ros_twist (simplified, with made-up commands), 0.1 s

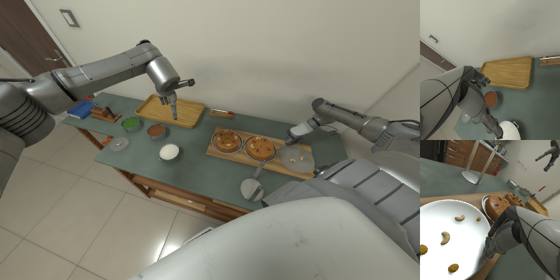R 347 -684 844, 0 2 -100, 31 95 2, 0, tips 18 41 122, 19 62 123, 7 47 72, -11 44 63. L 663 -121 1090, 0 0 -100, -100 0 0, 104, tips 9 10 133, 25 -112 135, 7 -113 135, -11 -113 131. Base. Camera 122 -39 1504, 56 -29 -78, -46 -89 0

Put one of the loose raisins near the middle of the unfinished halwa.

right_twist: {linear: {x: 0.000, y: 0.000, z: 0.000}, angular: {x: 0.00, y: 0.00, z: 0.00}}
right_gripper: {position: 0.000}
right_thumb: {thumb_x: 0.000, thumb_y: 0.000, thumb_z: 0.000}
right_index: {index_x: 0.004, index_y: -0.013, index_z: -0.004}
right_middle: {middle_x: 0.000, middle_y: 0.000, middle_z: -0.009}
right_ring: {ring_x: 0.000, ring_y: 0.000, ring_z: 0.000}
left_twist: {linear: {x: 0.000, y: 0.000, z: 0.000}, angular: {x: 0.00, y: 0.00, z: 0.00}}
left_gripper: {position: 0.104}
left_thumb: {thumb_x: 0.000, thumb_y: 0.000, thumb_z: 0.000}
left_index: {index_x: 0.000, index_y: 0.000, index_z: 0.000}
left_middle: {middle_x: 0.000, middle_y: 0.000, middle_z: 0.000}
left_ring: {ring_x: 0.000, ring_y: 0.000, ring_z: 0.000}
cmd_vel: {linear: {x: 0.000, y: 0.000}, angular: {z: 0.00}}
